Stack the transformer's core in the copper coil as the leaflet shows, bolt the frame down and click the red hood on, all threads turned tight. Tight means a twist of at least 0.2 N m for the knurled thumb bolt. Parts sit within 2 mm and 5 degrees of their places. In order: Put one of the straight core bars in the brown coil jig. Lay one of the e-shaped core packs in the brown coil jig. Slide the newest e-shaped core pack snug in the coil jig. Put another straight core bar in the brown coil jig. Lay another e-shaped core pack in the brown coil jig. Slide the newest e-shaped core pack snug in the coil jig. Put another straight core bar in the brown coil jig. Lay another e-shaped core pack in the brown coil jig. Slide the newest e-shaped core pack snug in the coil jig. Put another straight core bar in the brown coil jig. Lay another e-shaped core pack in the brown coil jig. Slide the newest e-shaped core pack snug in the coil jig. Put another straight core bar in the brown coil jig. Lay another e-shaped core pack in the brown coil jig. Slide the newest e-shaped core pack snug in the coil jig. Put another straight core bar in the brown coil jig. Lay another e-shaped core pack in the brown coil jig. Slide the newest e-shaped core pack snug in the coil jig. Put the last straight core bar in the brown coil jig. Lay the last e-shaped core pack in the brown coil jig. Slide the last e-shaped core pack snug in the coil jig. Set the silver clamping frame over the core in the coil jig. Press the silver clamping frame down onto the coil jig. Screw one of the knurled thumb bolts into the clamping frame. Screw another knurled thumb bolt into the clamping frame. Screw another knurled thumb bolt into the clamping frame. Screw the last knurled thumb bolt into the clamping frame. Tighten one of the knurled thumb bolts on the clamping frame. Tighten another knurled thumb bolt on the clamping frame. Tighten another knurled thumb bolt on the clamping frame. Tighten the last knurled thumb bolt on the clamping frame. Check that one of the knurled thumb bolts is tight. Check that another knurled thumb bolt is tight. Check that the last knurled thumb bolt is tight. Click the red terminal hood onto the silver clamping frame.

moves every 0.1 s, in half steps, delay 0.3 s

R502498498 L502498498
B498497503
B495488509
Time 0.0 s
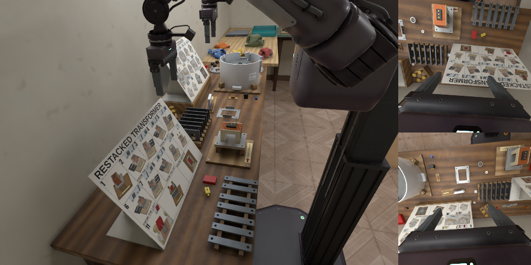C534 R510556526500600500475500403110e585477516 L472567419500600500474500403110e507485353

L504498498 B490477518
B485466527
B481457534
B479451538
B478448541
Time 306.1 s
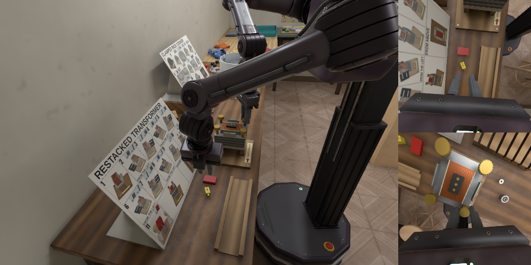C534 R540619445499600500488500599024e536514509 L499621377507597525597500475020e558516339

R504500501498606500500
R504500501498606500500e500506502
R504500501498606500500e500498500
R504500501500606500500
R504500501500608500500e500502502
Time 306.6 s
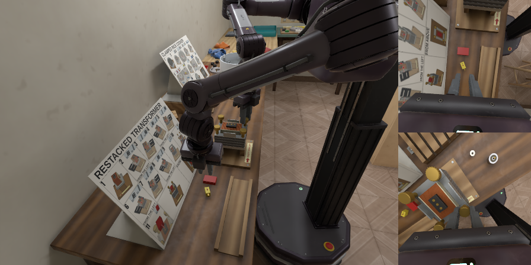C534 R540619445500600500578500562024e535522512 L499621377507596525597500475020e559516339

R504500501498608500500
R504500501498606500500e500494498
R504500501498606500500e500496500
R504500501500606500500
R504500501500582500500
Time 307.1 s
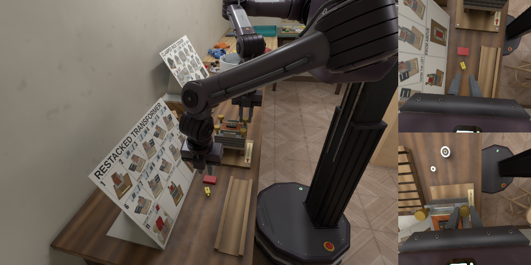C534 R540619445500600500594500466024e535522512 L500621377507596525597500474020e559516339

R504498501498540500500
hold
hold
R504498501500498500510
R504498501500498500509
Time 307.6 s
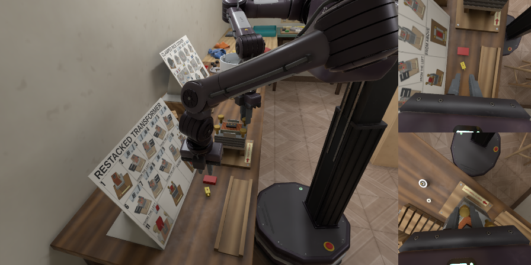C534 R540619445500600500543500410024e535524513 L499621377507596525597500475020e558516339

hold
hold
R502500502500492500500
R500500502500456500500e499482496
R500498502500416500500 Le495506503
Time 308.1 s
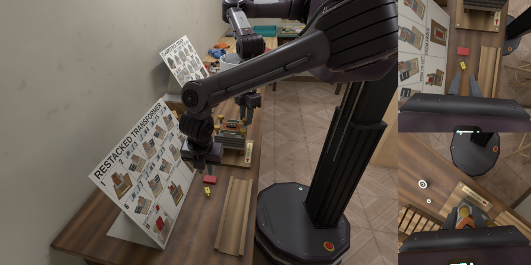C534 R541619445500600500543500410034e535524513 L500621377507596525597500475020e559516339

R502498502500396500500
R504500503500394500500e501474492
R502498502498394500500
R504498503500394500500
R502498502500394502500e503472482
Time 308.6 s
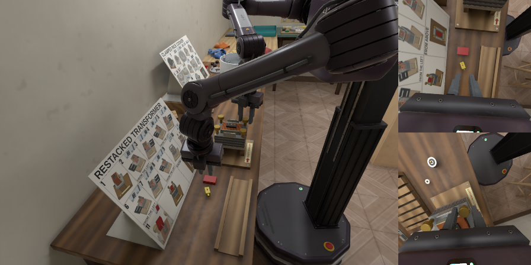C534 R541619445500600500589500454033e535521512 L500621377507596525597500475020e559517339

R502498502500394500500
R502498500500394500500e505468485
R502498500500394500500
R502498502500394500500
R502500502500394500500e507470483
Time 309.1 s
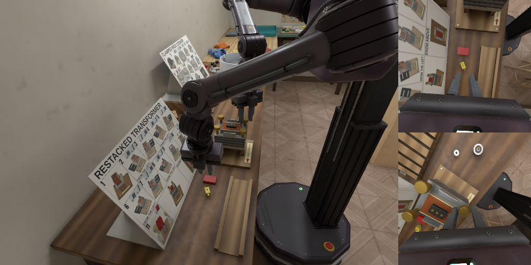C534 R541619445500600500586500550033e536512508 L499621377507596525597500475020e558516339

R504500503500394500500
R502498502498394500500e510470479
R502498502498394500500
R502498502500394502500
R504498503500394500500e513472474
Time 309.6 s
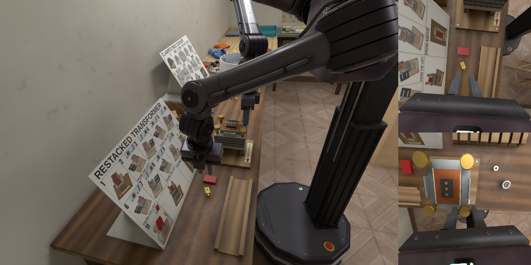C534 R541619445500600500503500600033e538504503 L499621377507596525597500475020e559516339

R502498500500394500500
R502498500500394500500
R502500502500394500500e517472473
R502500502498394500500e509486485
R502498502500394500500e503496496
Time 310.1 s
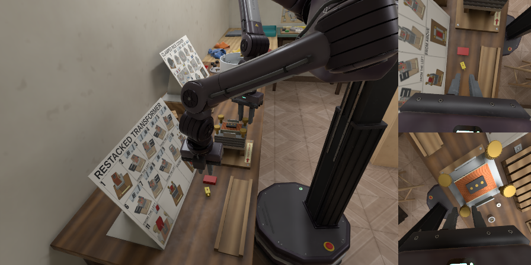C534 R541619445500600500416500555033e542495497 L499621377507596525597500475020e558516339

R502498502500394500500e498504500
R504500503500394500500e498504502
R504500503500394500500e498502502
R502498502500392500500e498504502
R502498502500394500500
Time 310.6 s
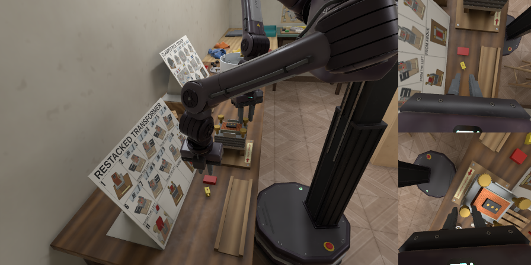C534 R540619445500600500409500458033e544492494 L499621377507596525597500475020e558516339

R502498502500402500500
R502498500500438500500
R502498500
R502500502
hold
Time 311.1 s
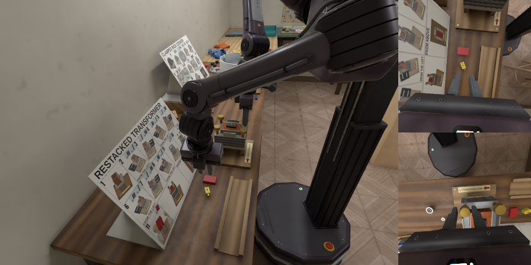C534 R541619445500600500481500402033e545490492 L499621377507596525597500475020e559516339

hold
hold
R502498502500500500467
hold
hold
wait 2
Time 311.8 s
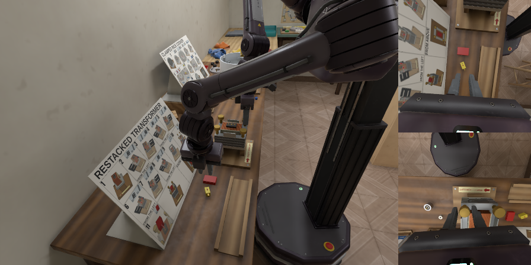C534 R541619445500600500485500401033e546489491 L499621377507596525597500475020e559516339

hold
R504500501500522500500
R504500501500564500500
R504500501500592500500
R504500503500602500500
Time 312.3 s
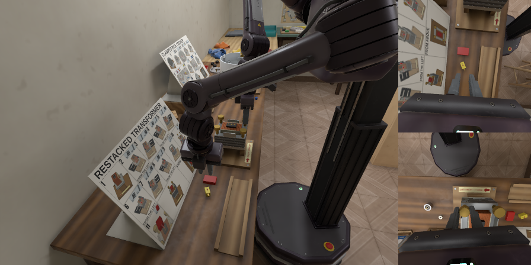C534 R540619445500600500485500401024e546489491 L499621377507596525597500475020e559516339

R504500503500602500500
R504500503500602500500
R504500503500602500500e486528522
R504500503500602500500
R504500503500602500500
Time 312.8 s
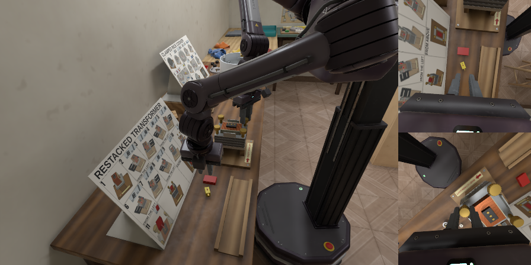C534 R540619445500600500418500442024e542496498 L499621377507596525597500475020e559516339

R504500503500600500500
R504500503500602500500
R504500503500602500500e493526515
R504500503500602500500
R504500503500602500500
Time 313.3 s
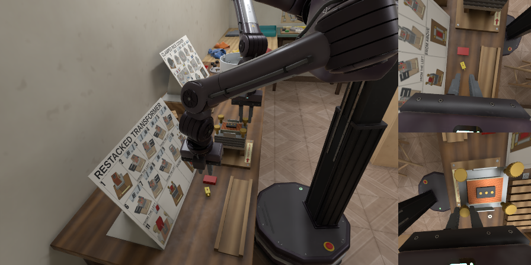C534 R540619445500600500406500535024e538504504 L499621377507596525597500475020e559516339

R504500501500602500500
R504500501500602500500
R504500501500602500500e496524511
R504498501500602500500
R504500501500604500500
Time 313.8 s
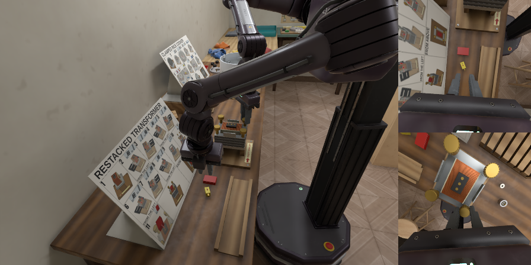C534 R540619445500600500476500597024e536512508 L499621377507596525597500475020e559516339

R504500501500604500500
R504500501500604500500
R502500502500604500500e499522506
R501500504500604500500e500500500
R503500505500604500500e500500502
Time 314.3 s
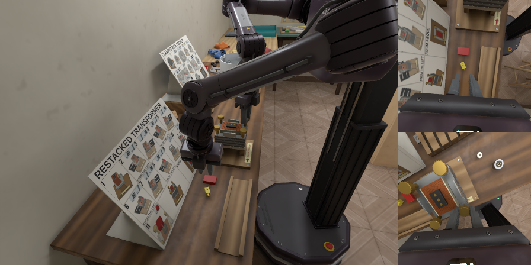C534 R541619445500600500566500575024e535520511 L499621377507596525597500475020e559517339

R504498503500604500500e500504500
R504498501500604500500e498496498
R504498501500604500500
R504500501498604500500
R504500501498590500500e501510504 Le495504507
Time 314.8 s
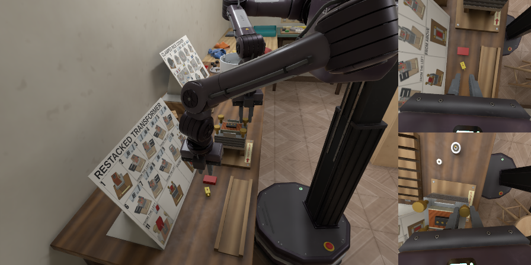C534 R540619445500600500599500487024e535522512 L499621377507596525597500475020e559517339

R504500503500568500500e499484494
R504498501500546500500 Le498506502
R502498500500532500500
R502498500498520500500e501502504
hold
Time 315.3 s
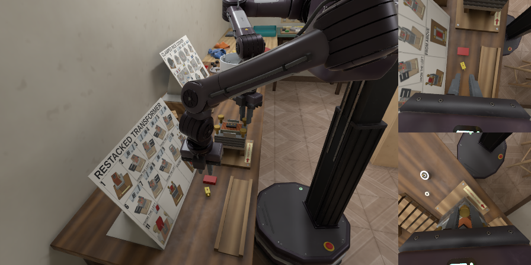C534 R541619445500600500557500418024e535522512 L499621378507597525597500474020e558515340

hold
hold
hold
R502498500500500500510
hold
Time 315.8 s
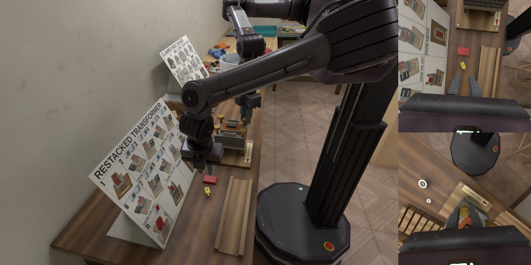C534 R541619445500600500544500410024e535523513 L499621377507596525597500475020e559517339

hold
hold
hold
hold
hold
hold
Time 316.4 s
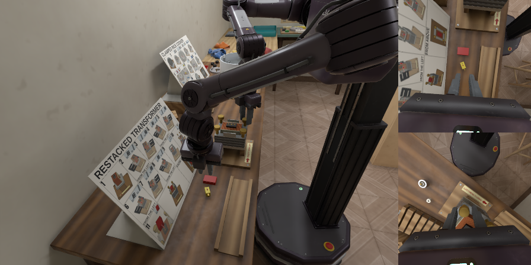C534 R541619445500600500544500410034e535523512 L499621377507596525597500475020e559517339

hold
R502484502500458500500
R502468502500416500500
R495464505500402500500e506454501
R484468507500400500500e508452503
R465480512500400500500e508462503
R448492517500400500500e507470505
R440498519500398500500e506474501
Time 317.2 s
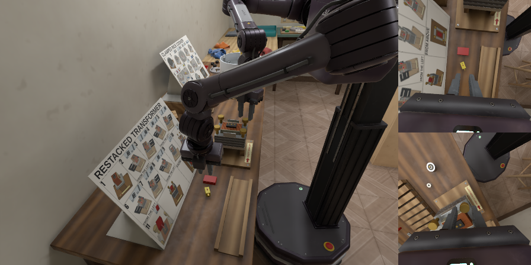C534 R540614445500600500581500442034e536516513 L499621377507596525597500474020e559517339

R441498520500398500500e506474499
R442498518500400502500e506476491
R446502519500400502500e505480485
R461512513500400500500e503482482
R478522508500400500500e500490476
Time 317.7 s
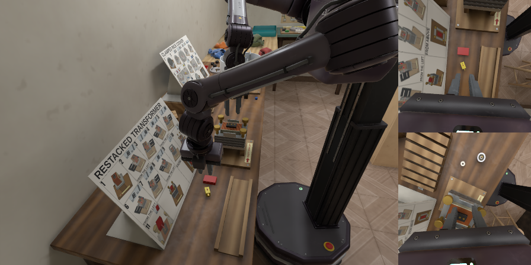C534 R526611449501600500594500534034e538507513 L499621377507596525597500475020e559517339

R491528504500398502500e501492474
R500528502500398502500e497502481
R504516503500400500500e498504489
R504504503500400500500e498506498
R502498502498400500500e500502500
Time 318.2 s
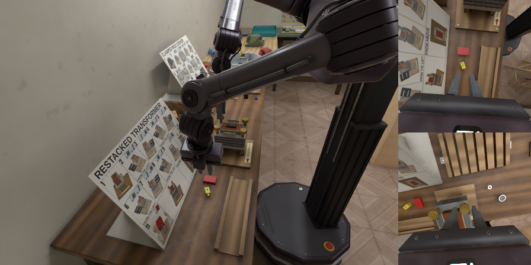C534 R516616451500600500526500596034e539502508 L499621377507597525597500475020e559517339

R502498502498400500500e498504500
R502498502500400502500e498504498
R504500503500400502500e499500494
R504500501500400500500e498504498
R502498500500400500500e499504496
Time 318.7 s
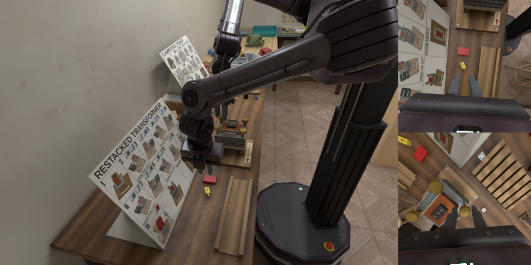C534 R516618451500600500436500577034e539503507 L499621377507596525597500475020e559517339

R502498502500400500500e498504498
R502498502500400500500e498504498
R502500502500400500500e499502496
R504500503500398500500e498504498
R504498503500400500500
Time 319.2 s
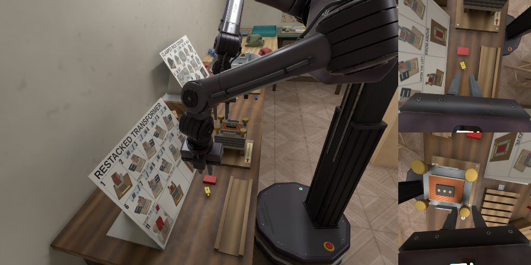C534 R516618451500600500400500492034e539503507 L499621377507596525597500475020e559517339

R502498502500406500500
R502498502500442500500
R504498501500480500500
hold
R502498502
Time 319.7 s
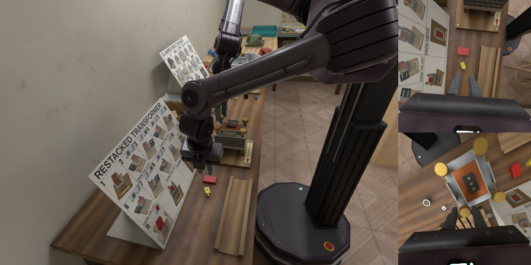C534 R516618451500600500447500415034e540500505 L499621377507597525597500475020e559517339

hold
hold
R502500502500500500483
hold
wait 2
R504498503
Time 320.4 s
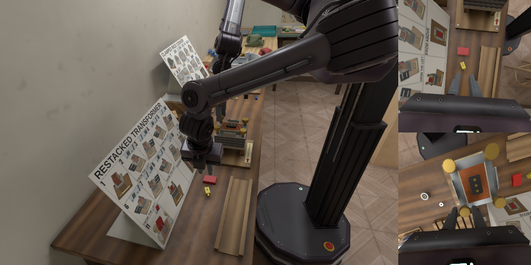C534 R516618451500600500455500411034e540500505 L499621377507596525597500475020e559517339

hold
R504498503500524500500
R504498503500568500500
R504498503500598500500
R504498503500606500500
R504498503500606500500
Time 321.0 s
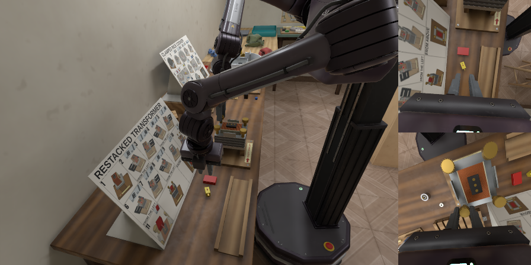C534 R516618451500600500449500414024e540500505 L499621377507596525597500475020e559517339

R504498503500606500500
R504498503500606500500
R504498503500606500500
R504498503500606500500
R504498503500606500500
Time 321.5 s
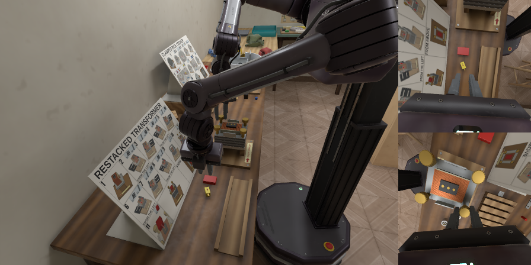C534 R516618451500600500400500494024e537509511 L499621377507596525597500475020e559517339

R504498503500606500500
R504498503500606500500e497526504
R504498503500606500500
R504498503500606500500e498512498
R504498503500606500500e499506496
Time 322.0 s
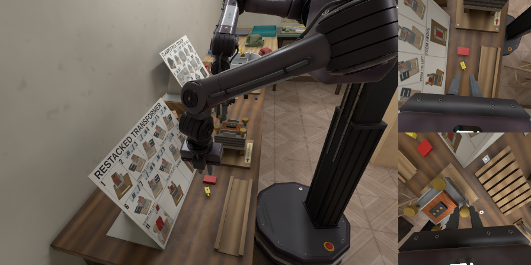C534 R516618451500600500442500582024e536518516 L499621377507596525597500475020e559517339

R504498503500606500500e499504494
R504498503500606500500e499502494
R504498503500606500500e499502494
R504498503500608500500e499500494
R504498503500608500500e499500494
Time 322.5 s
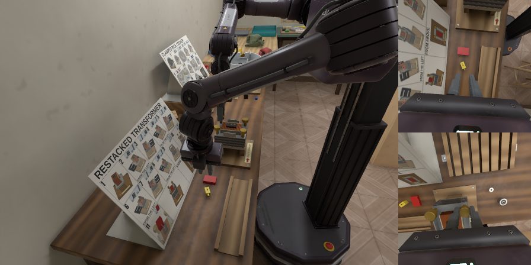C534 R516618451500600500539500592024e536521517 L499621377507596525597500475020e559517339

R504498503500606500500e499500494
R504498503500606500500e499500494
R504498503500606500500e499500494
R504498503500606500500e499500494
R504498503500606500500e499500494
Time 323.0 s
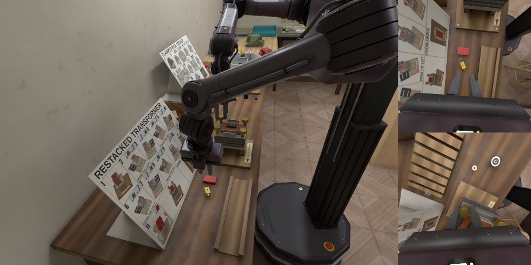C534 R516618451500600500599500515024e536521517 L499621377507596525597500475020e559517339

R504498503500606500500
R504498503500606500500e499520506
R504498503500606500500
R504498503500582500500e498508498
R504498503500540500500
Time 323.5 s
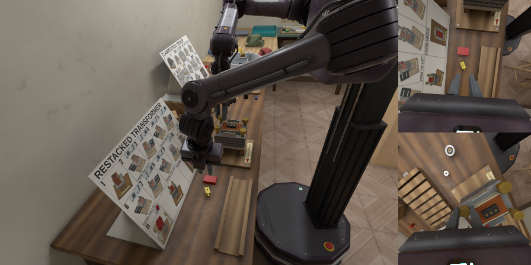C534 R516618451500600500565500424024e536522517 L499621377507596525597500475020e559517339

hold
hold
hold
R504498503500500500510
R504498503500500500509
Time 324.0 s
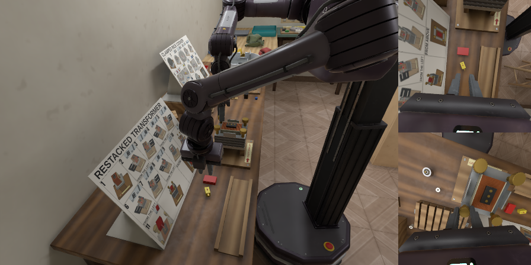C534 R516618451500600500513500401024e536524518 L500621377507596525597500475020e559516339

hold
hold
hold
hold
R502498500500476500500
R502498500500432500500
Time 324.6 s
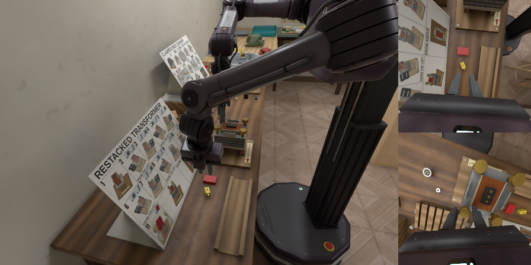C534 R517618451500600500513500401033e536524518 L500621377507597525597500475020e559516339

R502498502500404500500e499476492
R502500502498394500500
R502498502500394500500
R502498502500394502500e501468482
R502498502500394500500
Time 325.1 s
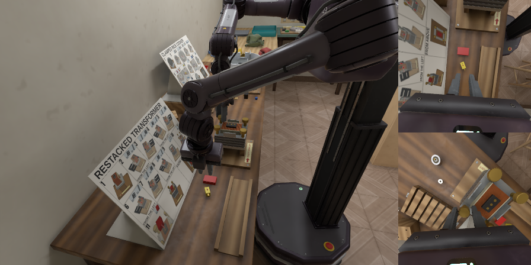C534 R516618451500600500554500416033e536521517 L499621377507596525597500475020e559516339

R504498503500394500500
R504498503500394500500
R502498502500394500500e504470480
R502500502500394500500
R502498500500394500500
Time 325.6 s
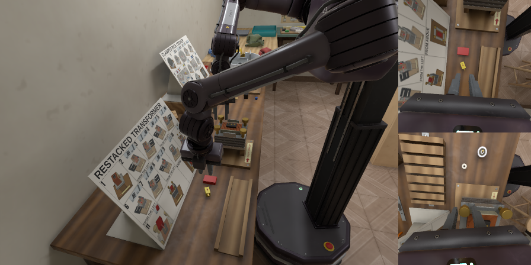C534 R516618451500600500600500501033e536513513 L499621377507596525597500475020e559516339

R502498500498394500500e506472477
R502498502498394502500
R504498503500394502500e502492488
R504498503500394500500e498506498
R502500502500394500500e498508500
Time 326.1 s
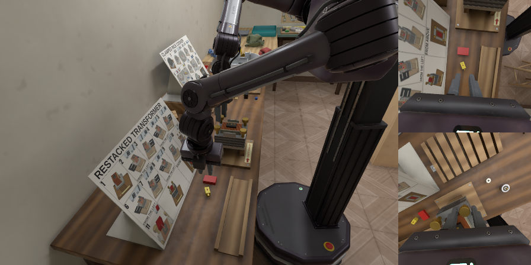C534 R516618451500600500552500585033e538505508 L499621377507596525597500475020e559516339

R500498502500394500500e498502498
R502498502500394500500e498504498
R502498502500394500500e500498498
R504500503500394500500e499504496
R502498500500394500500e498506500
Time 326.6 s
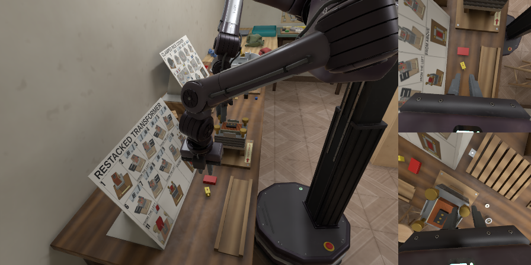C534 R516618451500600500455500589033e538503507 L499621378507596525597500475020e559516339

R502500502498394500500e498504498
R502498502498394500500e500498498
R504498503500394502500e499502494
R504498501500392502500e499502494
R502498500500394500500e499504496
